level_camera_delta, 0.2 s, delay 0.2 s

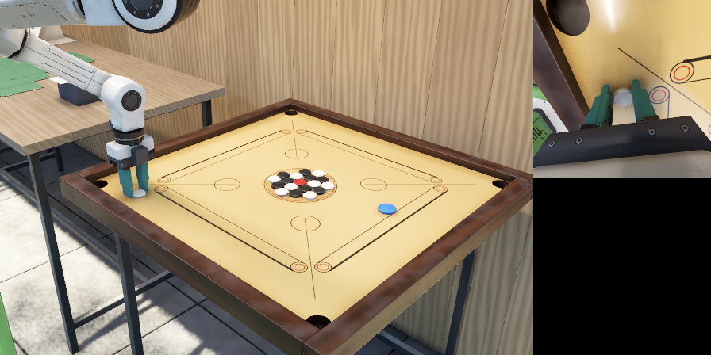R -303 612 1132, 0 100 0, 70 0 71, 31. Base. Camera 626, 0 46 89, 100 0 0

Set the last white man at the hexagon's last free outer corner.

R501498500500500500495
